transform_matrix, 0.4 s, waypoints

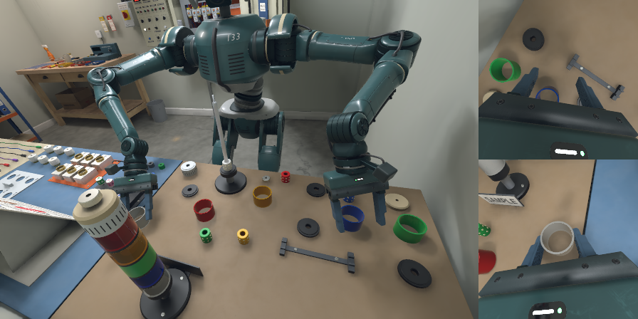R 622 -86 34, 67 32 -67, 42 -91 -2, 55. L 506 478 78, 36 27 -89, 42 -90 -10, 74. Base. Camera 856 391 500, -71 -37 -60, -37 92 -13
right matrix: 0.614 0.421 0.668 0.622 0.272 -0.907 0.322 -0.086 0.741 -0.016 -0.671 0.034; gripper: 0.055
left matrix: 0.834 0.416 0.362 0.506 0.334 -0.903 0.270 0.478 0.440 -0.105 -0.892 0.078; gripper: 0.074
base: 0.000 0.000 0.000

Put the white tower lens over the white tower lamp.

right matrix: 0.589 0.491 0.642 0.591 0.318 -0.871 0.374 -0.069 0.743 -0.016 -0.669 0.105; gripper: 0.051
left matrix: 0.492 0.800 0.344 0.535 0.576 -0.596 0.560 0.553 0.653 -0.077 -0.754 0.066
